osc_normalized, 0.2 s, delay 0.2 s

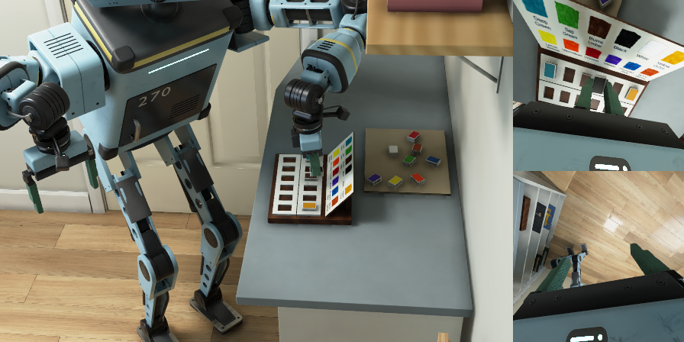R 420 -426 278, 0 0 -100, 0 -100 0, 110. L 473 171 80, 7 10 -99, 80 -60 -1, 21. Base. Camera 1687 -822 1286, -66 44 -61, 59 81 -5

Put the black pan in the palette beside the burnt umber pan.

[0.000, 0.000, 0.000, 0.000, 0.000, 0.000, -1.00, 0.000, -0.003, -0.007, -0.006, 0.003, -0.007, 0.73, 0.000, 0.000, 0.000]
